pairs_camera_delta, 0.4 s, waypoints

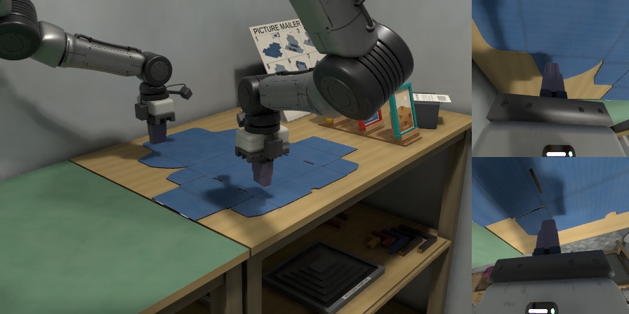R 53 41 1072, 2 93 37, 85 -21 48, 0. L -193 -47 1315, 2 93 37, 60 28 -75, 0. Base. Camera 488, -2 -93 -37

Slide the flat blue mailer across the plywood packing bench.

R: position x=-1 y=+0 z=+0 rotation rx=+0.0 ry=+0.0 rz=+0.1 grip=+1 | L: position x=-1 y=+0 z=+0 rotation rx=+0.0 ry=+0.0 rz=+0.1 grip=+1 | base forward=+26 left=-10 turn_left=+7.2
